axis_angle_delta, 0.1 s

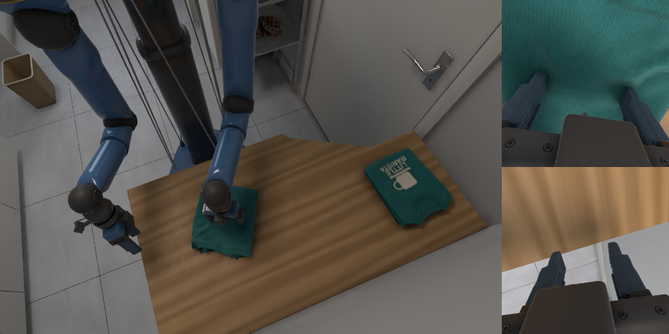R 448 -285 91, 34 12 -93, 94 1 34, 55. L 460 -7 24, 0 0 -100, -49 -87 0, 94. Base. Camera 763 8 987, -42 12 -90, 36 93 -4

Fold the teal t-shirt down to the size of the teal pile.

right position: 0.0 0.0 0.0
left position: -1.0 0.0 -0.2; rotation: 0.00 0.00 -1.00 7.5; gripper: 9.4
base: 0.0 0.0 0.0
